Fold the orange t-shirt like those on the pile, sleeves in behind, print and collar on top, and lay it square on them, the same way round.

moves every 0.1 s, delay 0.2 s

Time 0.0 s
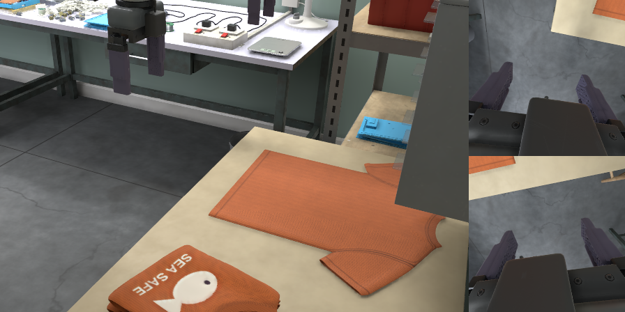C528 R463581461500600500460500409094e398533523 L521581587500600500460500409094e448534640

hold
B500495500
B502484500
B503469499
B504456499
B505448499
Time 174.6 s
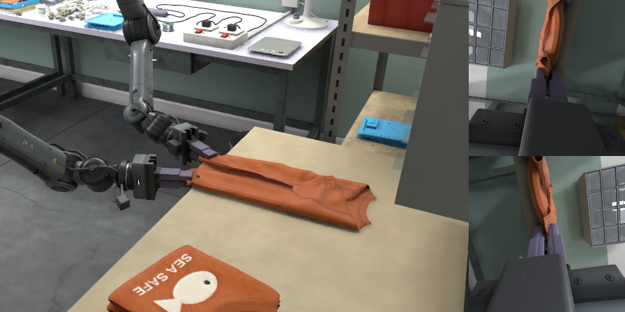C528 R483654505600500497500400500008e375601474 L494654530569501428500600501008e435604635

R500499500
hold
hold
hold
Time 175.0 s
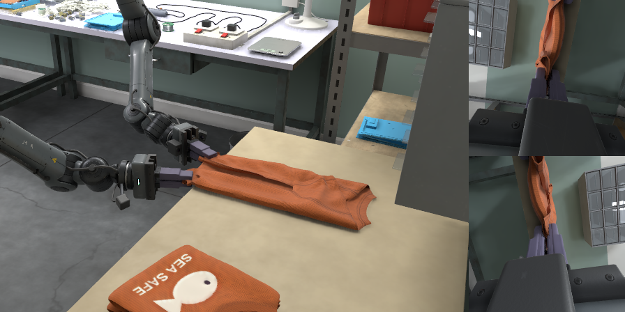C528 R483654505600500497500400500008e375601473 L494654530569500428500600500008e435604635

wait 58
R496499501 L497499502500499500500
R493499503 L493498503
R490499504 L491498504
R490499505 L491499504
R491499504 L491499504
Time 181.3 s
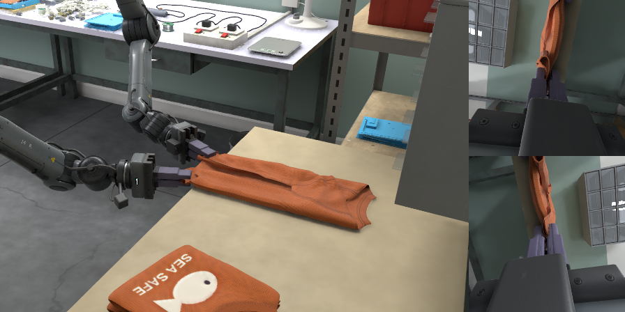C528 R482654506600500497500400500008e374601473 L492654530570500428500600500008e434604636

R491499504 L490499504
R489499505 L489499505
R488499505 L489499505
R488499505e497500497 L488500505
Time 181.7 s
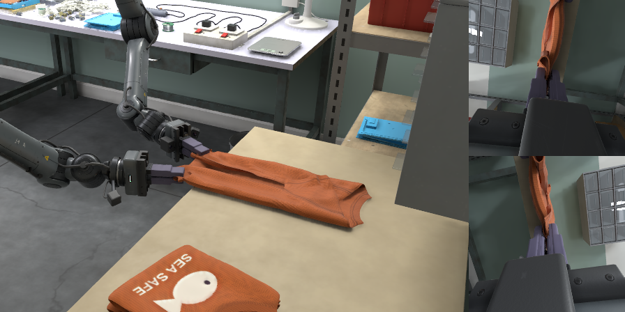C528 R477653508600500497500400500008e372601472 L488653532570501428499600500008e432604638

R487499506e497500498 L486499505
R487499506 L486499506
R485500507501500501500 L485499507
R484500507 L484500507
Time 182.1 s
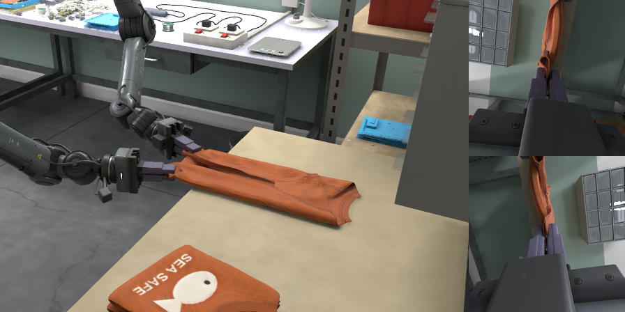C528 R472653510600500497500400500008e370601472 L483653534570501428499600500008e430604641

R484500507e487502502 L484500507
R484500507e483502504 L484500507
R483499508 L484500507500500501500
R483499508500500501500 L483499507
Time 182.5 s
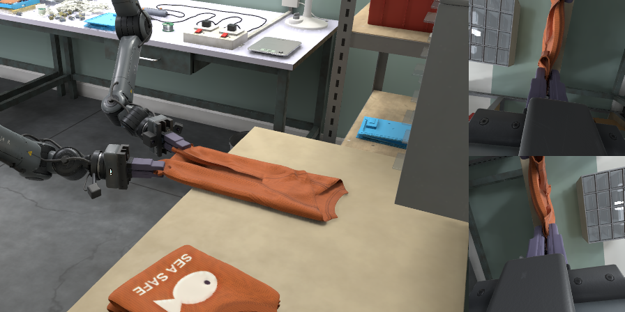C528 R465653513600501497501400499008e365602472 L476653537570501428499600500008e427604644

R484500507e486501502 L483499507500500501500
R483500507501500501500e482501504 L483500508
R482500508e484500502 L482500508501500501500
R481499508500500501500e487500501 L482500508
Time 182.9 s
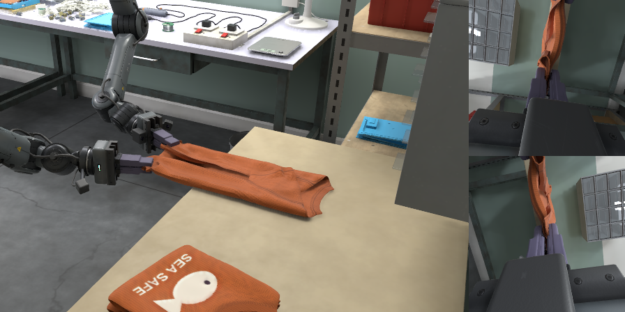C528 R457652517600502497502400499008e357602473 L468652541570502428498600500008e423603648

R482499508501500502500e485500502 L482499507500500502500
R483499508501500502500e482499503 L483499507500500502500
R484500507501500502500e484499503 L484499507501500502500
R484499507501500502500e489498501 L484500507501500502500
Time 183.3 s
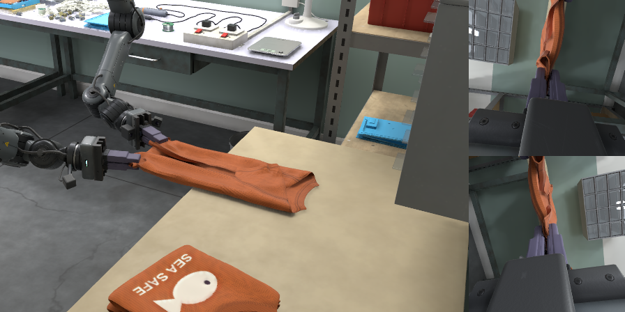C528 R450652520600504497504400498008e352602473 L461652544570504428496600501008e421603651

R485498506501500502500 L485499507501500502500
R486498506501500503500 L486498506501500503500
R487498506502500504500 L486497506502500504500
R489496505502500504500 L489496505502500504500e502496509
